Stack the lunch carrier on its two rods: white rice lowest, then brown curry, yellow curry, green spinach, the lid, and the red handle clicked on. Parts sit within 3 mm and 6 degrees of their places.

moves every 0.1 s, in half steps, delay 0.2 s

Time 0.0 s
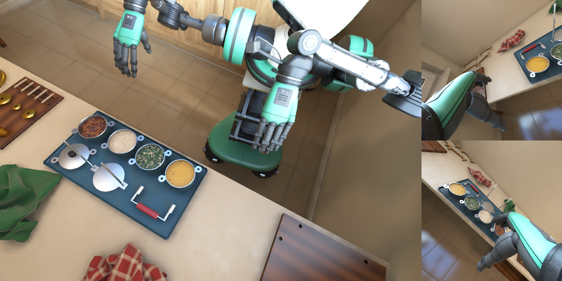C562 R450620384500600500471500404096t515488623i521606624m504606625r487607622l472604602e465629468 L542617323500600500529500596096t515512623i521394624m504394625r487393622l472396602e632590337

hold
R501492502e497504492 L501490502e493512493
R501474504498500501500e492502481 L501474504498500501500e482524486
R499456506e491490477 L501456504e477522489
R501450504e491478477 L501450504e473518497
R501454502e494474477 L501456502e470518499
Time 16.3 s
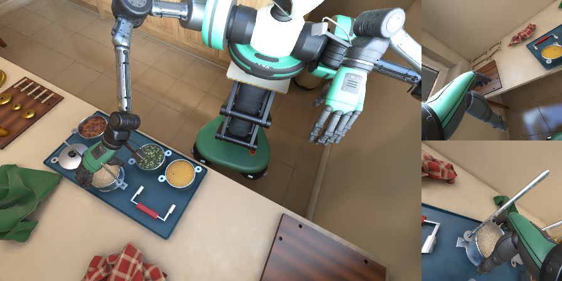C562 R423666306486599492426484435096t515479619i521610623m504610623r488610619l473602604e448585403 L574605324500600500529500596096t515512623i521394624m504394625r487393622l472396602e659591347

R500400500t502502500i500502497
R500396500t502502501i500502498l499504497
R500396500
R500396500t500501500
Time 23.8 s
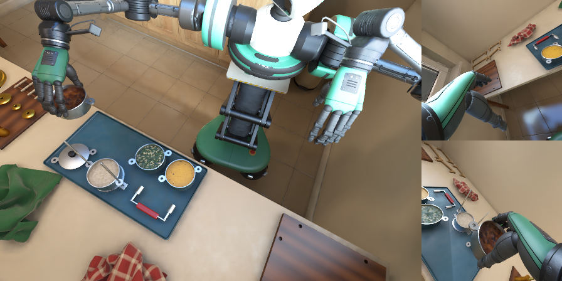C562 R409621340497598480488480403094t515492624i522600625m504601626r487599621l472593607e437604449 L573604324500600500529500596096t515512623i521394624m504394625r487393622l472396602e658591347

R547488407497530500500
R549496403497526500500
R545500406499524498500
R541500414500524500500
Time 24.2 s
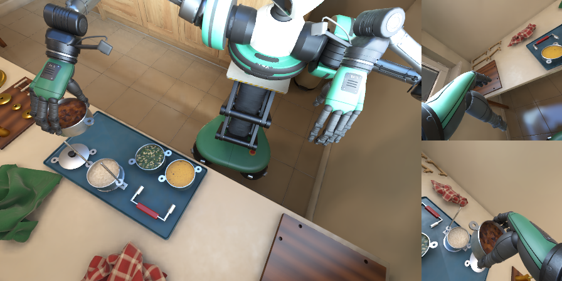C562 R418618321493598481467479408093t515492624i521600624m504601625r487599621l472594607e443579436 L573604324500600500529500596096t515512623i521394624m504394625r487393622l472396602e658591347

R532500435498518501500
R521498460498512501500
R507498483
Rt499555498r502490501
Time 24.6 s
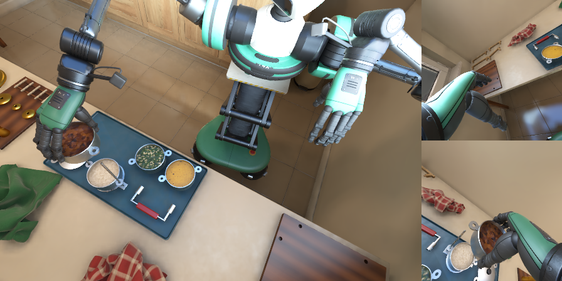C562 R425618307490598482455480413093t515492624i521600624m504601625r487599621l472594607e450569421 L574605324500600500529500596096t515512623i521394624m504394625r487393622l472396602e658591347

hold
hold
hold
hold
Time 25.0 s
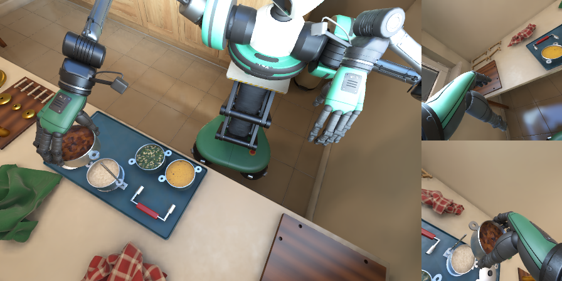C562 R425618306490598482454479413093t515492624i521600624m504601625r487599621l472594607e450568420 L574604324500600500529500596096t515512623i521394624m504394625r487393622l472396602e658591347

R500496503
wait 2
R501496502
hold
Rt499554498m501481500
R500506500
R498520501504500499500
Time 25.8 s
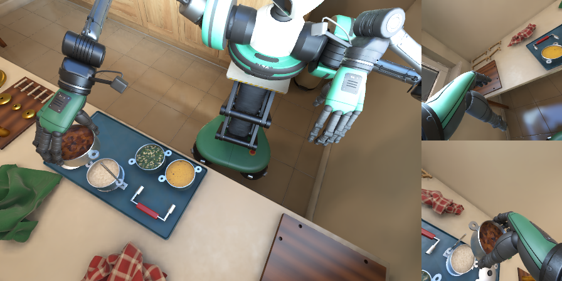C562 R425618306490598482454479413093t515492624i522600624m504601625r487599621l472594607e450568420 L573604324500600500529500596096t515512623i521394624m504394625r487393622l472396602e659591347

R498536501506502498500
R500546500504502499500
R500544500504500499500
R500532500
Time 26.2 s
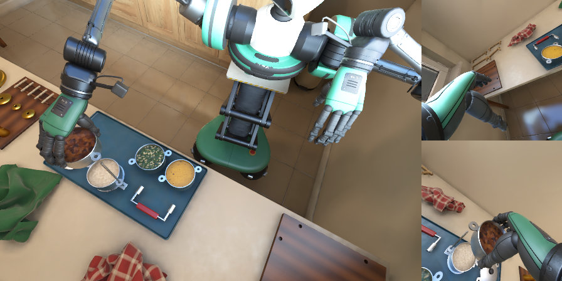C562 R425624306491598485454482413093t514492624i522600624m504601626r487599622l472594607e450570418 L573604324500600500529500596096t515512623i521394624m504394625r487393622l472396602e659591347

R501522502
R501522502
R500534500
R500558500
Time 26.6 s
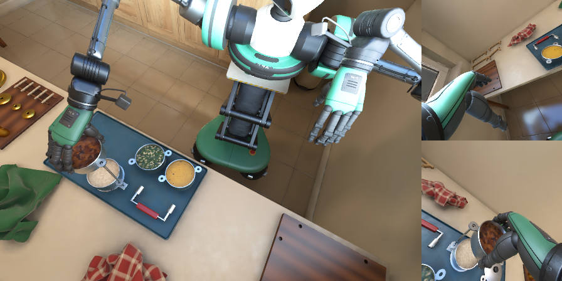C562 R425631306491599486454484413093t514492624i522600624m504601626r487598622l472594607e449571417 L573604324500600500529500596096t515512623i521394624m504394625r487393622l472396602e658591347

R501576502
R501584502t501553499i497466500
R500578500
R500564500
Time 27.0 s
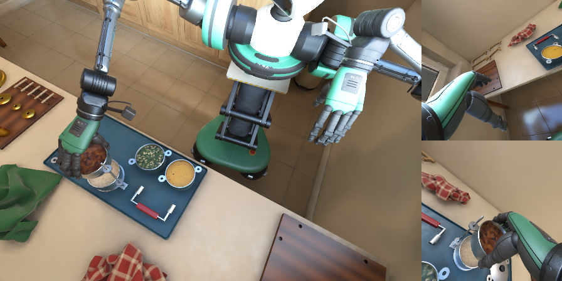C562 R425645306491599486454484413093t514492624i522600624m504601626r487598622l472594607e449574414 L573605324500600500529500596096t515512623i521394624m504394625r487393622l472396602e658591347

R501544502
R501526502
R501512502
hold
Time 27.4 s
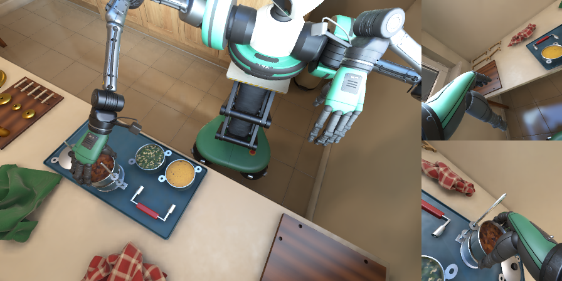C562 R425658306491599486454484413094t514492624i521600624m504601626r487598622l472594607e448577410 L573605324500600500529500596096t515512623i521394624m504394625r487393622l472396602e658591347

hold
R500500500
hold
Rt500527503i498483502m500490500r502495501
Rt500501500i500500501m500500501r500500501
R500498500t500499499i500501500m500501500r500501500l500501500
Rt500499499i500501500m500502500r500502500
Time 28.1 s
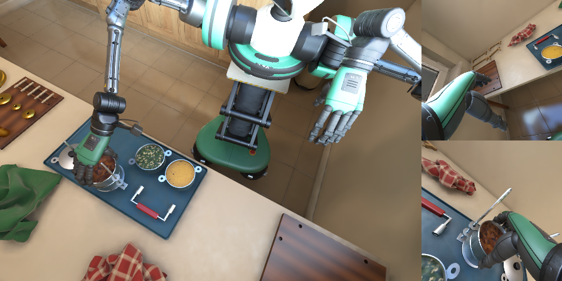C562 R425659306491599486454483413095t514491624i521600624m504602625r487599622l472594607e448578410 L574604324500600500529500596096t515512623i521394624m504394625r487393622l472396602e659591347

Rt500499499m500502500r500502500l500502499
Rt499498499i500501500m500503500r500503500l500503499
R501490502t500491496i500511497m500510496r500512496l500508496
R501472502t500487493i500516492m500511494r501514494l500512494e493500515
